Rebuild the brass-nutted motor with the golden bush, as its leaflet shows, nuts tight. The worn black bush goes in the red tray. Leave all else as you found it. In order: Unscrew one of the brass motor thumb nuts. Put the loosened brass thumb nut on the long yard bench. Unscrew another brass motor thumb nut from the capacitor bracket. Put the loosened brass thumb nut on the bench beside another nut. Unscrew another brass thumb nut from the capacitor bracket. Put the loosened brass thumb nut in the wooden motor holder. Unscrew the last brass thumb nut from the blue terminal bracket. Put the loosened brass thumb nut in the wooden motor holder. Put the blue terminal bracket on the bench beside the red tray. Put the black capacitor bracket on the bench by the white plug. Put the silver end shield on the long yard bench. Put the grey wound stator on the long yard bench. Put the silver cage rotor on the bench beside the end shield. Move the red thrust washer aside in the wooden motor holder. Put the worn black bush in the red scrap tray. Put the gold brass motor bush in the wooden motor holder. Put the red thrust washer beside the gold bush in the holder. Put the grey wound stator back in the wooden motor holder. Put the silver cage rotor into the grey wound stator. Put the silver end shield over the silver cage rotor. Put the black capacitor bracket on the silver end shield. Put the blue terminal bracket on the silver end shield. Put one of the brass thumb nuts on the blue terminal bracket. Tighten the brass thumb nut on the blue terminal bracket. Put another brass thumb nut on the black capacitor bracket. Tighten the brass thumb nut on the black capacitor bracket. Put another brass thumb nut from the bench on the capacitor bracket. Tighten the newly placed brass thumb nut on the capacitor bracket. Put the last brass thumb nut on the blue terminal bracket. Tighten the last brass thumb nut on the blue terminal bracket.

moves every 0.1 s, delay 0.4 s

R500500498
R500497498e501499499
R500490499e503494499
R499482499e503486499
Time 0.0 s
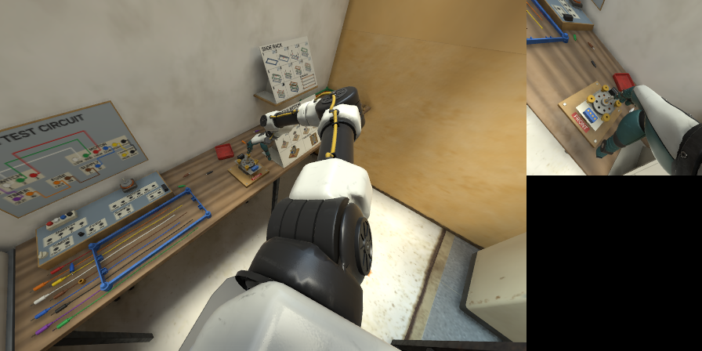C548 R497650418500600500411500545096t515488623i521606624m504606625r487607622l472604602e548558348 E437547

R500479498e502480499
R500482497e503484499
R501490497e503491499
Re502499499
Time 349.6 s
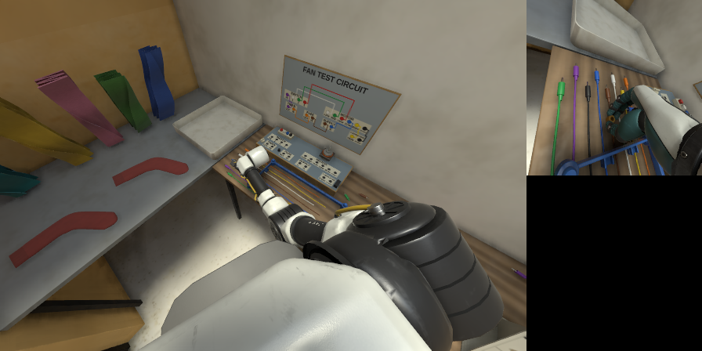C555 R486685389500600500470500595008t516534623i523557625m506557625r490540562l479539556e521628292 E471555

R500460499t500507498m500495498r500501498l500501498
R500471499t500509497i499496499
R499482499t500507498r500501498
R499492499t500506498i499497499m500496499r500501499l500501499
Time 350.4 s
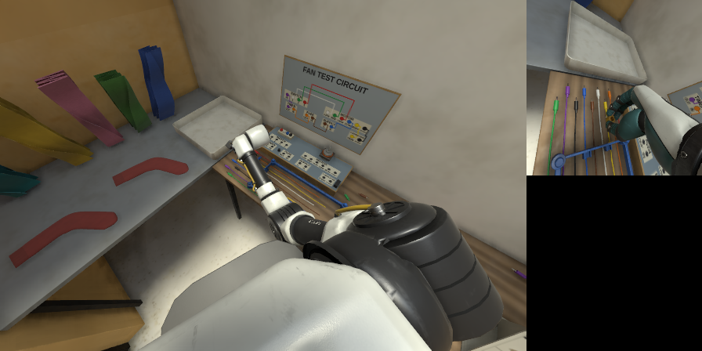C555 R486660389500600500470500595007t516534624i524556625m506557625r490541557l479541551e520627292 E471555

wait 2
B500500499
B500500493
B500500485
B500500476
B500500467
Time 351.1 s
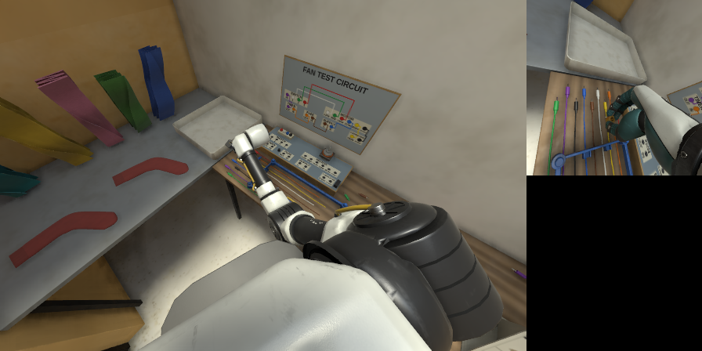C555 R486659389500600500470500595007t516534624i524556625m506557625r490542556l478542551e520627293 E471555

B500500460
B500500453
B500499446
B500499440
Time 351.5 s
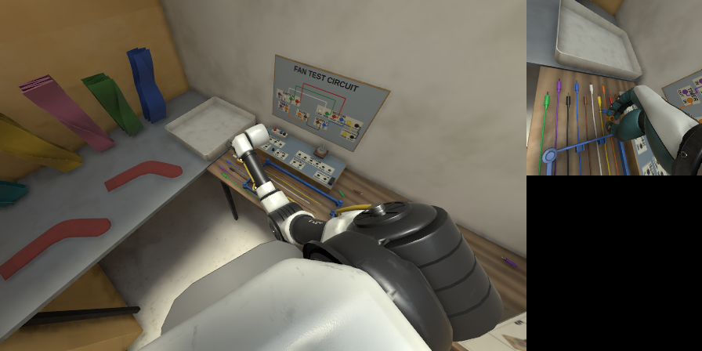C555 R486659389500600500470500595007t516534624i524556625m506557625r490542556l478542551e519627293 E471555

B500500435
B499500429
R499500499 B499499426
B500499424
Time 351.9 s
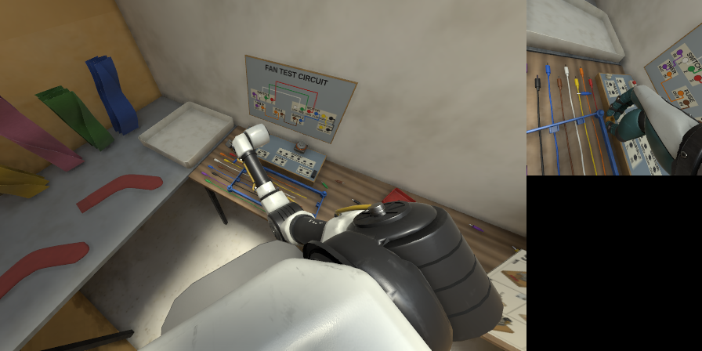C555 R486659389500600500470500595007t516534624i524556625m506557625r490542556l478542551e519627293 E471555

B500500421
B500500419
B500500418
B500500419
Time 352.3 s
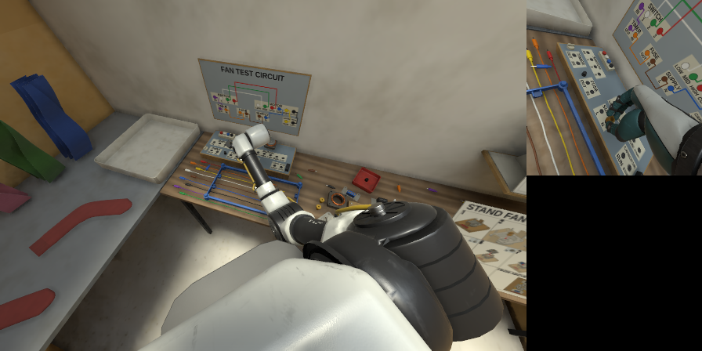C555 R486659389500600500470500595007t516534624i524556625m506557625r490542556l478542551e518627293 E471555

Rt499506499m500496498 B500499419
B500499422
B499500424
B499500428
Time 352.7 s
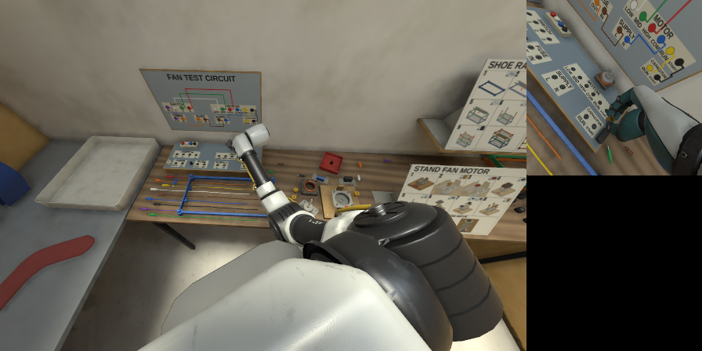C555 R486659389500600500470500595007t516534624i524556625m506557625r490542556l478542551e518627293 E471555

B500499433
B500499439
B500500444
B500500450
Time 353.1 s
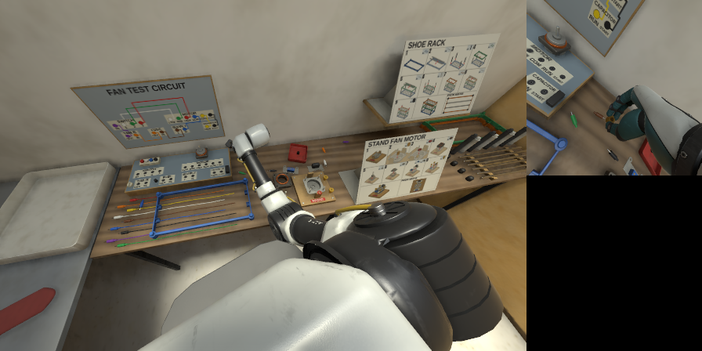C555 R486659389500600500470500595008t515533624i524556625m506556625r490542556l478542551e518627293 E471555

B500500457
B500500465
B500500472
B500500480
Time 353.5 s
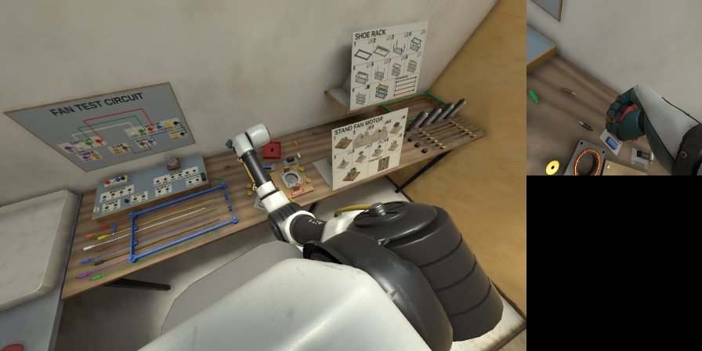C555 R486659389500600500470500595008t515533624i524556625m506556625r490542556l478542551e519627293 E471555

B500500489
hold
hold
Rt500507498i499498500
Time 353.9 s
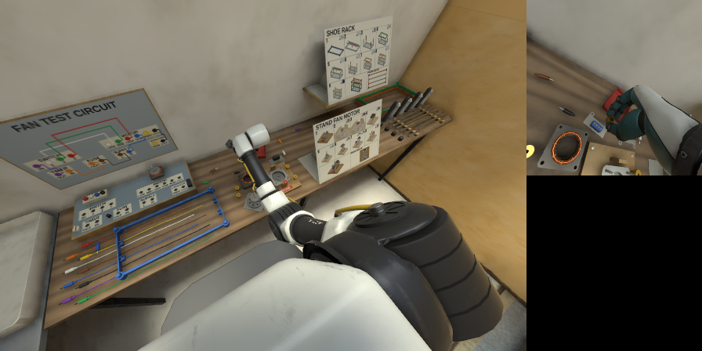C555 R486659389500600500470500595008t515533624i524556625m506556625r490542556l478542551e520627293 E471555

hold
hold
hold
hold
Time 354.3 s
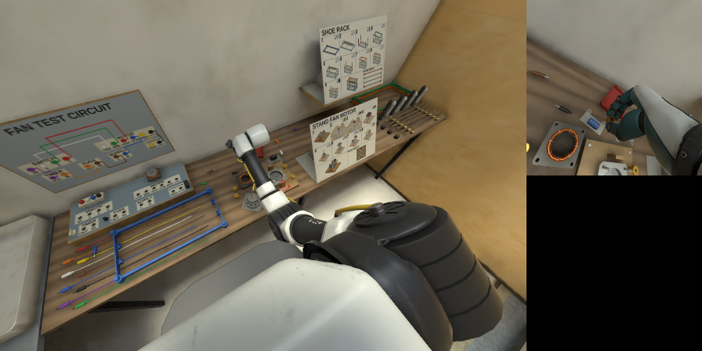C555 R486659389500600500470500595008t515533624i524556625m506556625r490542556l478542551e520627293 E471555

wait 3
R505500496500497500500
R513500492500494500500
R526501486500489500500
R535501481500484500500
R541501478500480500500
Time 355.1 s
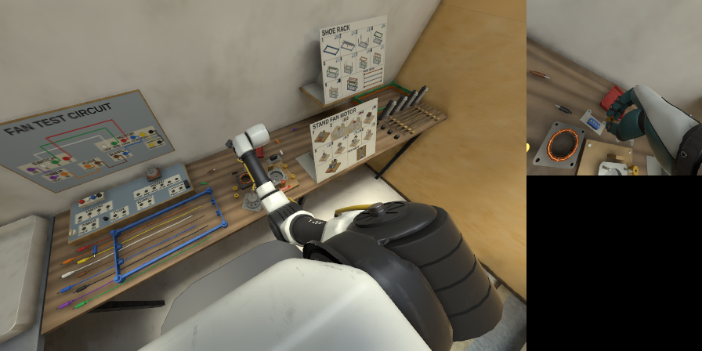C555 R486659389500600500470500595008t515534624i523556626m506557625r490542556l478542551e520627293 E471555

R543501477500479500500t500509497i500497498
R544503476500479500500t500510496i500496498m500495497
R541507477499480501500m500494497
R532523482499484501500i499496499
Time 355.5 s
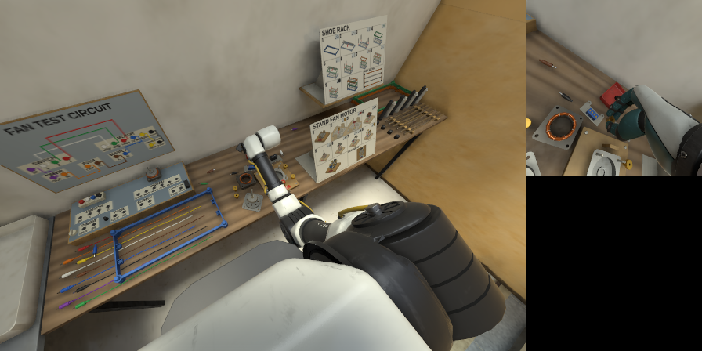C555 R495659385500600500457500590008t515534624i523556626m506557625r490542556l478542551e531630290 E471555

R521539488499490501500
R510544493499495500500t500508498i499497499m499495498
R504538497t500506499i499498499m499496498
R500527499m499495498
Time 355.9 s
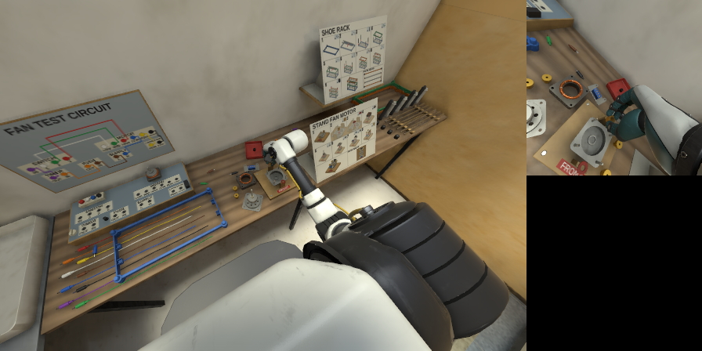C555 R512661376501600501434500575007t515534623i524556625m507557625r490542556l478542551e558630287 E471555

R499518499m500496498
R499509500501500500500
hold
hold
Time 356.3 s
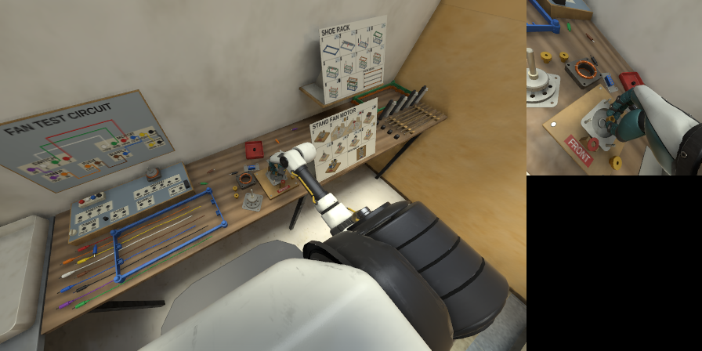C555 R518677373500600499427501568007t515534624i524556625m506557625r490542556l478542551e564630283 E471555

hold
hold
hold
hold
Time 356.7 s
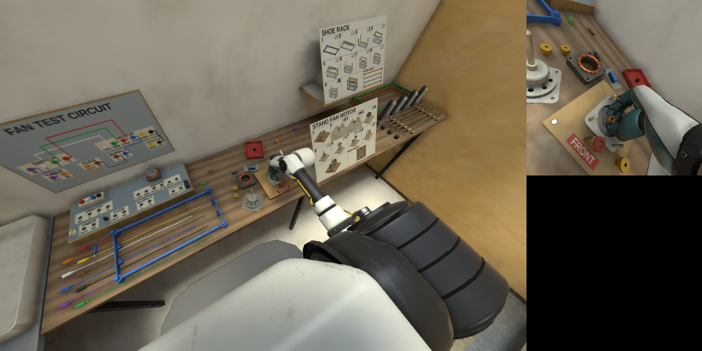C555 R518680373500600500427500568008t515534624i523556625m506557625r490542556l478542551e563630283 E471555

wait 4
R500501500
hold
hold
R500500500
hold
hold
R499501498503500497500
R498501498507500494500
R497502497510500492500
R497502497510500491500
R497503497509500492500t500508497
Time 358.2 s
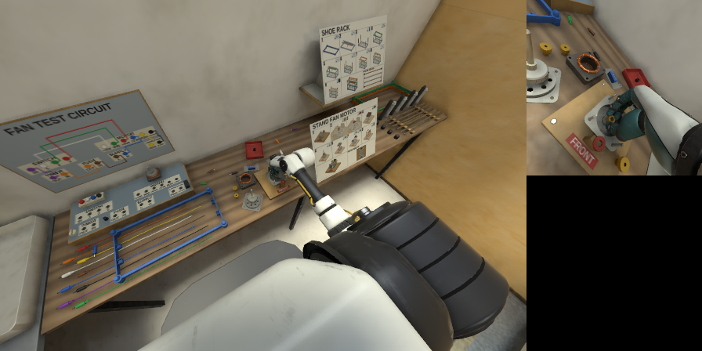C555 R518680373500600500427500568008t515534624i523556625m506557625r490542556l478542551e563630282 E471555

R498503498507500494500t499507498
R499504498
R499504499
R498503499498500501500
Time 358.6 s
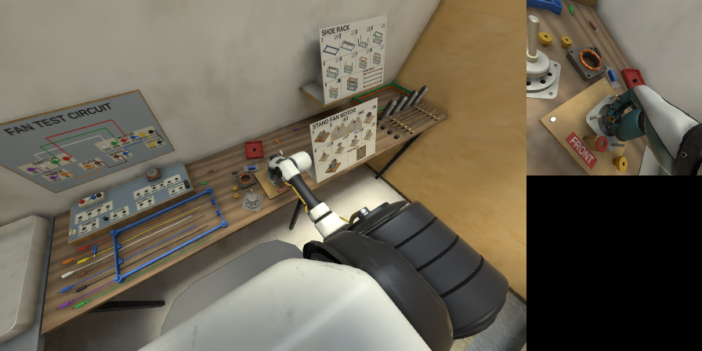C555 R518680373509599511427499568008t515534624i523556625m506557625r490542556l478542551e559633278 E471555

R498502500496500503500
R500501501493500506500
R502501502490500508500
R503501503490500509500
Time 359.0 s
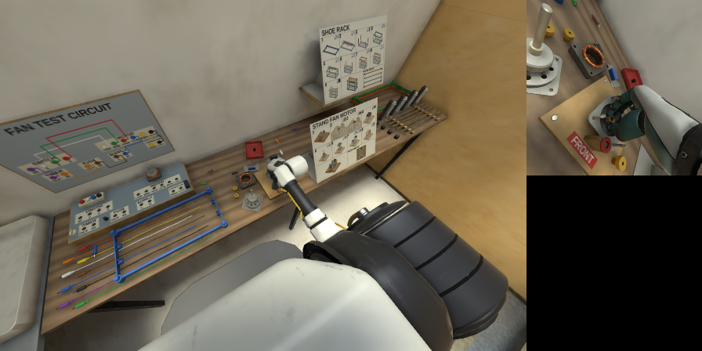C555 R517681372514597517427499568007t515534624i523556625m506557625r490542556l478542551e556634275 E471555

R502501502491500508500
R501500501494500505500
hold
hold
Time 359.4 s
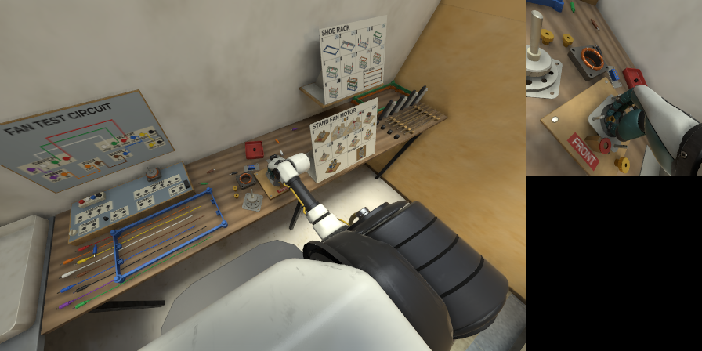C555 R517682372508599509427500568008t515534624i523556625m506557625r490542556l478542551e559633278 E471555

hold
Rt500503499i500499500m500498499
Rt501500500i500499500m500499500
Rt500498500i500502500m500502500
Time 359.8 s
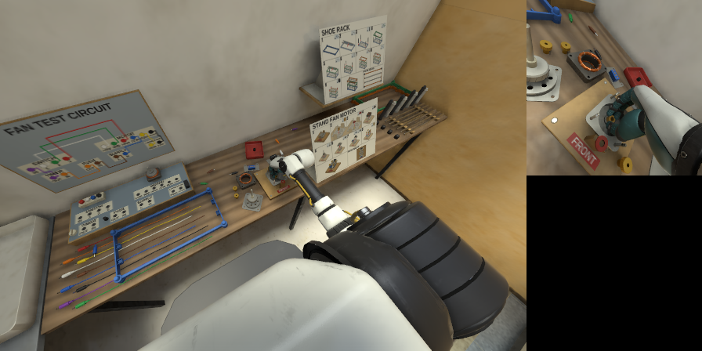C555 R518682373500600500427500568008t515534624i523556625m506557625r490542556l478542551e562630283 E471555

Rt500497500i500503500m500503500
hold
hold
R499499500t500501500
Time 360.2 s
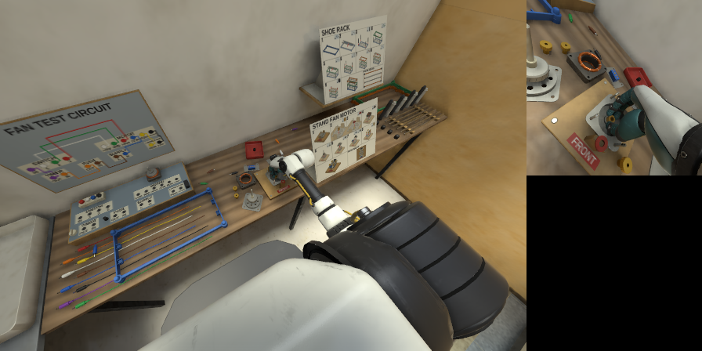C555 R518682373500600500427500568009t515533624i524557625m506558625r490542556l478542551e562630283 E471555

R499496500
R499492500
R499489499i500502500m500502500r500499504l500499501
R499491499l501498505
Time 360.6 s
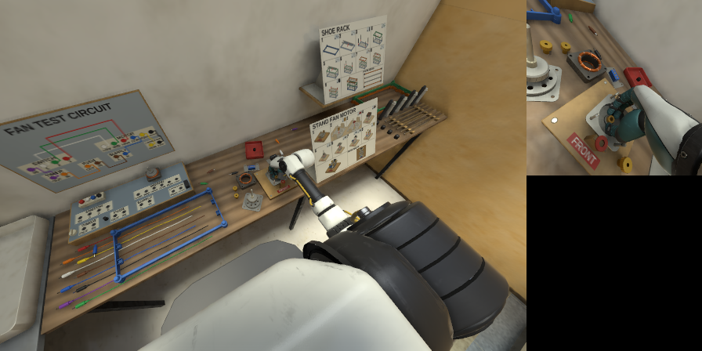C555 R518682373500600500427500568014t515531624i524560625m506560625r490542556l478542551e562630283 E471555

R500495499i500502500r501497505l500498504
Rt500499500r500499505l501498506
Rr500500505l500499504
R499501500l500499504
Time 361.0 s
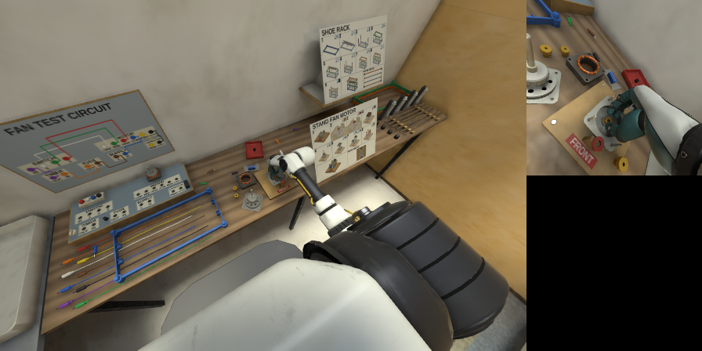C555 R518678373500600500427500568014t515532624i524561625m506562625r490541559l478541552e563630283 E471555

Rr500500502l500500502
hold
hold
R499498499t500495500i500505500m500505500
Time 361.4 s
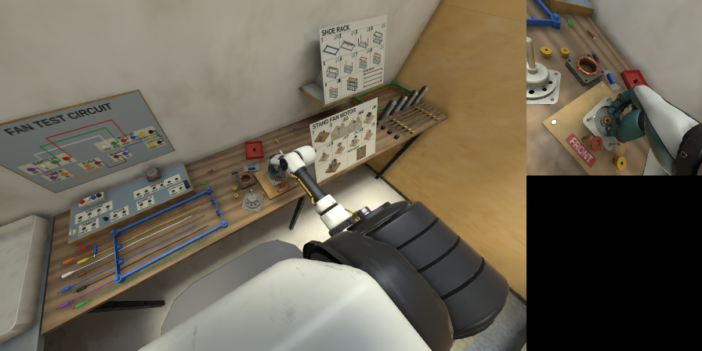C555 R518678373500600500427500568016t515531624i524562625m506562625r490540564l479539558e564630283 E471555

R499496499
R500492498
R502488496
R505487491
R508488485
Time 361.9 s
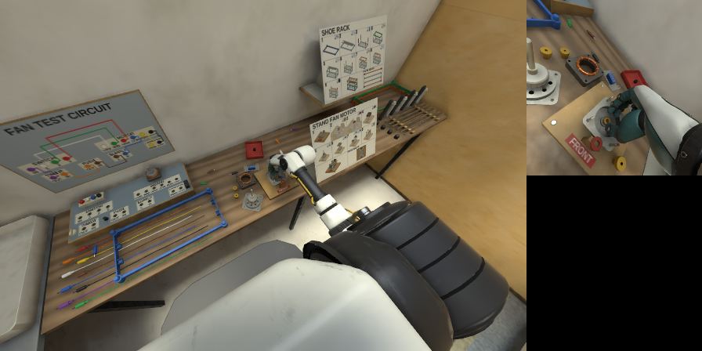C555 R518677373500600500427500568021t515529624i524564625m506565625r490540566l479539560e564630283 E471555

R510493480
R511497479
R510500481
R508501485
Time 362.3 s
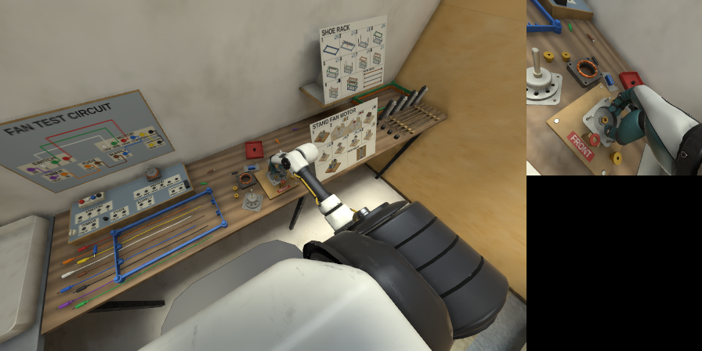C555 R519672370500600500427500568026t515526624i524567625m506567625r490540566l479539560e567629282 E471555

R505501489
R503501494
R501501497
hold
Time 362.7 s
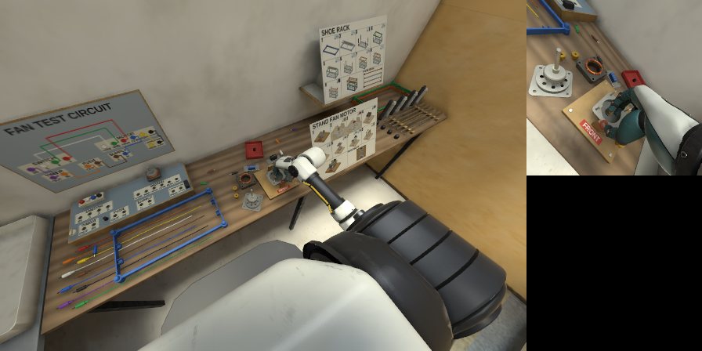C555 R524671363500600500427500568026t515526624i524567625m506567625r490540566l479539560e577626277 E471555

hold
hold
hold
hold
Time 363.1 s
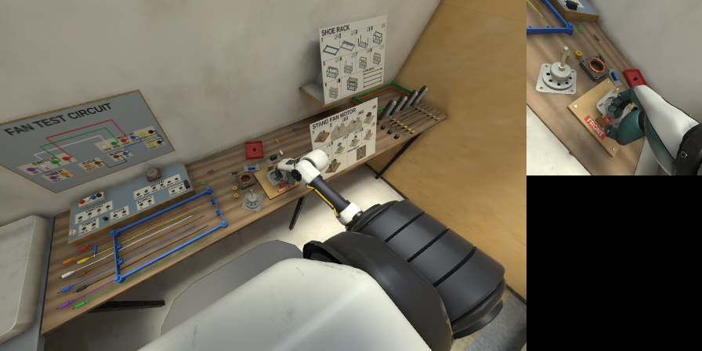C555 R525671361500600500427500568026t515526624i524567625m506567625r490540566l479539560e581625275 E471555

hold
R499505500
R499509500
R499511499
R499510499
hold
R499503500
hold
R499501500
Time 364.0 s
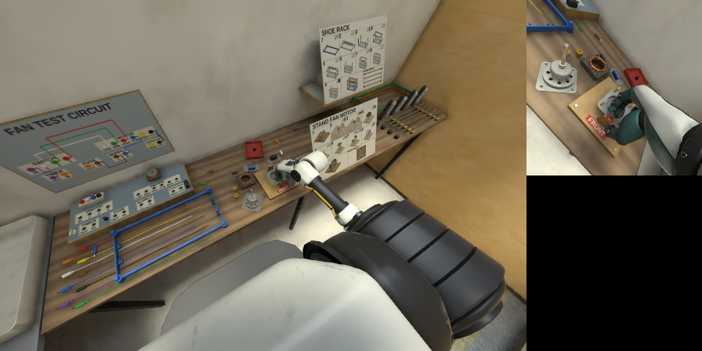C555 R525673361500600500427500568026t515526624i524567625m506567625r490540566l479539560e580625274 E471555

hold
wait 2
Rt500504500i500495500m500495500
hold
Ri500495500m500495500
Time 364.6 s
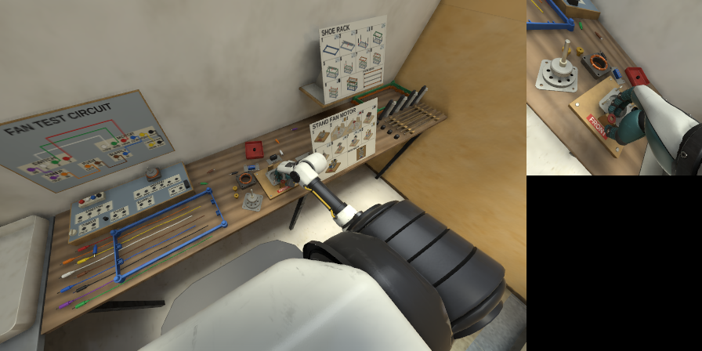C555 R525675361500600500427500568026t515526624i524567625m506567625r490540566l479539560e579626274 E471555

Rt500503500i500496500m500496500
Rt500503500
Ri500499500
Rt500501500i500498499
Rt500504499i499495499m500497499r500500499l500500499
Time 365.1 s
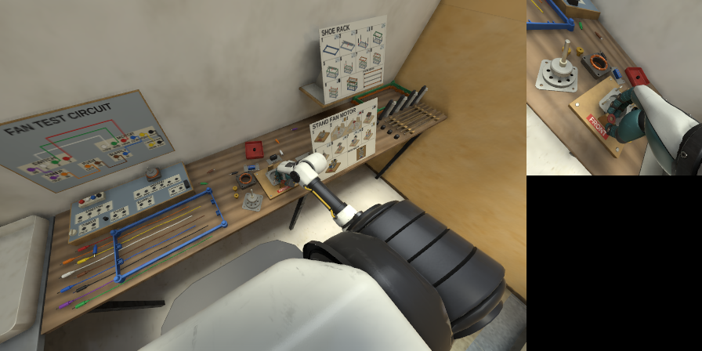C555 R525675361500600500427500568016t515530624i524562626m506561625r490540566l479539560e579626274 E471555

Rt501509498i499493498m500495498r500500497l501500497
Rt501509497
R499499499t501509498i499493498m499494498r500500497l501501497
R499495499r500500497l501501498
R497491504t500505498i499494498m500496498l500500498
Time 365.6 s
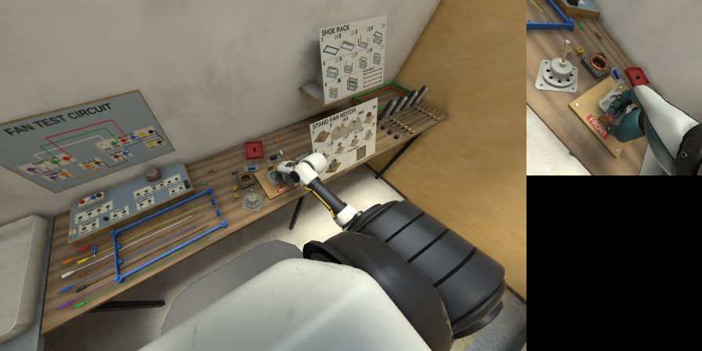C555 R525675361500600500427500568013t515532624i524561626m507560625r490540565l478539559e579626274 E471555

R493488511t500506498r500500497l500500498
R488493520t500507498i499496499m500497499l500500498
R484504527m500498499r500501497l500501498
R484514526
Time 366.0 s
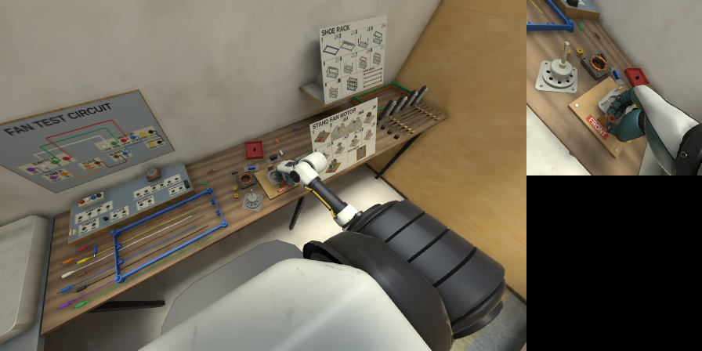C555 R524673361500600500427500568011t515532624i524559625m506558625r490540561l479540555e579626275 E471555

R488518518
R494518509t501508498m500496499r500501499l500501499
R497514503t501507498
R499509500r500501499l500501499
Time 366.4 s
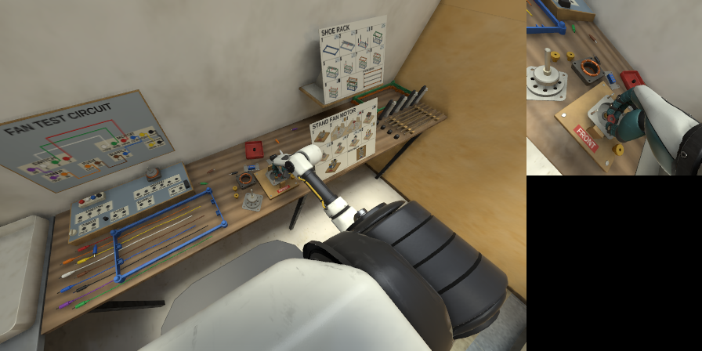C555 R520672369500600499427500568012t515532624i524559626m506559625r490541558l479540553e572628280 E471555

Rr499501499
R500502500
R499501500501500500500
hold
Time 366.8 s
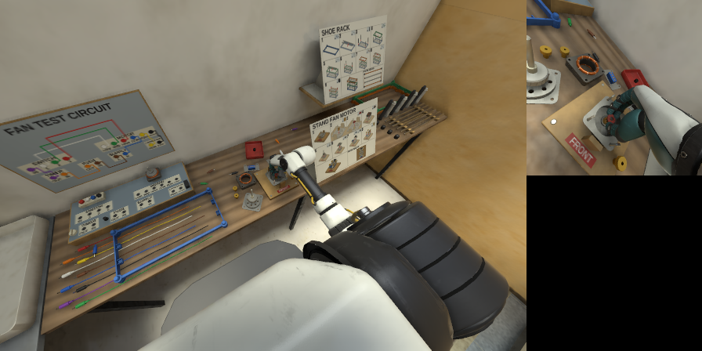C555 R518679373500600499427500568012t515532624i524559626m507559625r490542557l478541552e564630283 E471555

hold
hold
hold
R499504499
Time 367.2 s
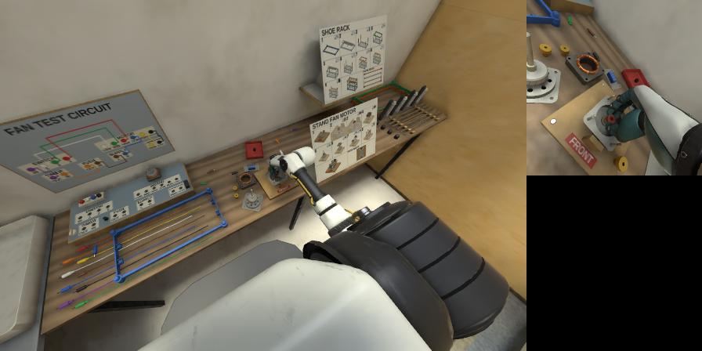C555 R518679373500600500427500568012t515532624i524559626m507559625r490542556l478542551e563630283 E471555

R499506500
R499507500
R499506500
hold
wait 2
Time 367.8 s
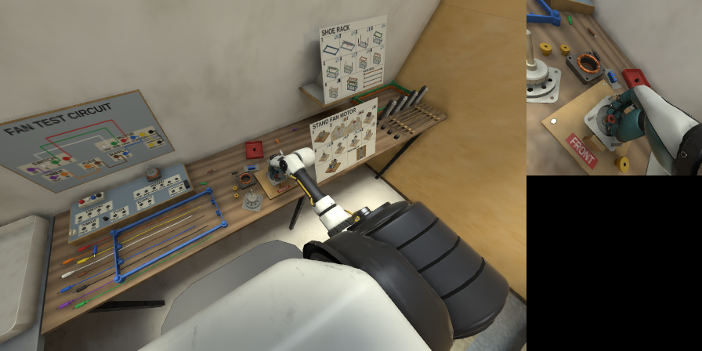C555 R518680373500600500427500568012t515532624i524559626m507559625r490542556l478542551e563630283 E471555

Rt500504499i499498499m500498499
Rt500501500i500499500m500499500
Rt500498500i500502500m500502500
Rt500496500i500504500m500504500
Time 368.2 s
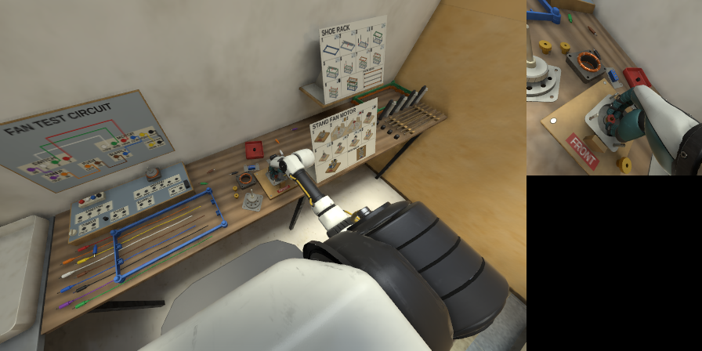C555 R518682373500600500427500568012t515532624i524559626m507559625r490542556l478542551e562630283 E471555

Rt500496500i500505500m500505500
hold
Rt501500500m500505501
Rt500501500
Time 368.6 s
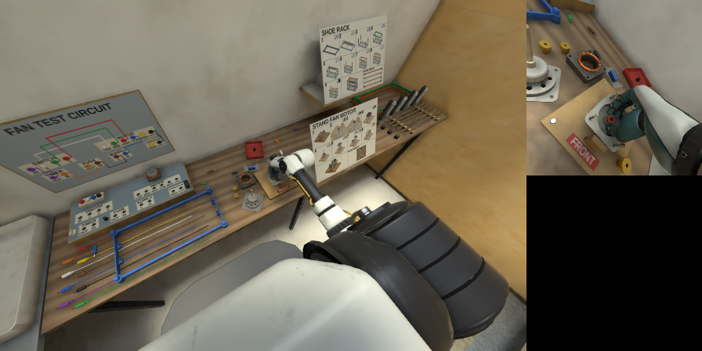C555 R518682373500600500427500568014t515531624i524560626m507559626r490542556l478542551e562630283 E471555

Rm500504501
hold
R499501500m500504501
R499498500
R499495500m500503500
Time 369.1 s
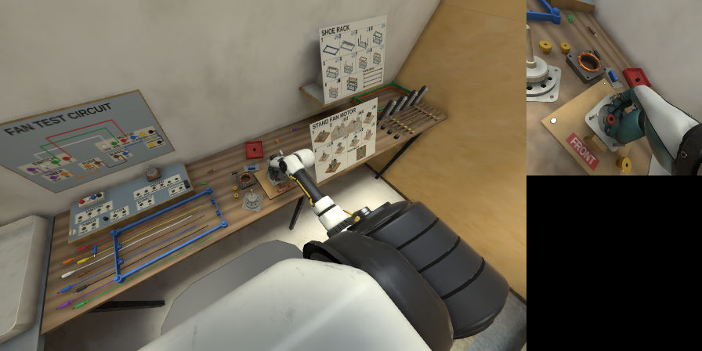C555 R518681373500600500427500568021t515528624i524565626m506563625r490542556l478542551e562630283 E471555

R499491500
R500490499i500502500r500499504l500499501
R500490499t500499500l501497503
R500493499m500499500r501497505l500499503
Rr500499505l501499505
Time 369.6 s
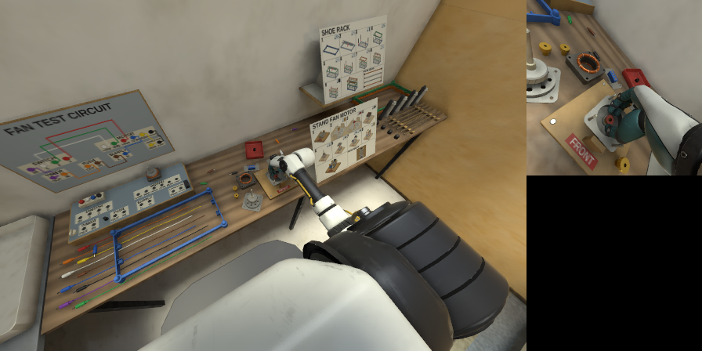C555 R518680373500600500427500568023t515528624i524565626m506567626r490542556l478542551e563630283 E471555

Rr500500504
R499501500r500501503l501499504
Rr500500502l500500502
Rl500500502
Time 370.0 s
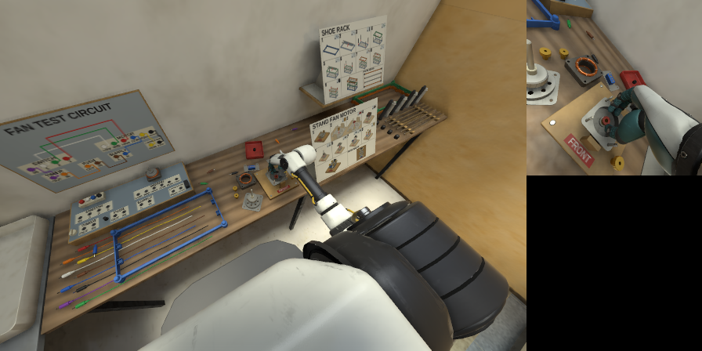C555 R518676373500600500427500568024t515528624i524567626m506567625r490540561l478540554e564630283 E471555

Rr500500501l500500501
hold
hold
R499500499t500488500i500511499m500512500
R499499499t500476500i500523499m500524500
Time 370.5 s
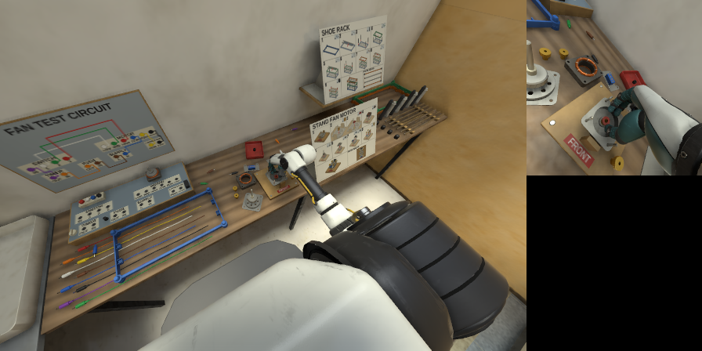C555 R518676373500600500427500568024t515528624i524567626m506566625r490540566l479539559e564630283 E471555

R499498499t500467500i500533500m500533500
R500496500t500472499i499526500m500527500
R499494500m500518499
R499493500499501499500t501486497i499504499m499518498
R497491500t504486496m499519497
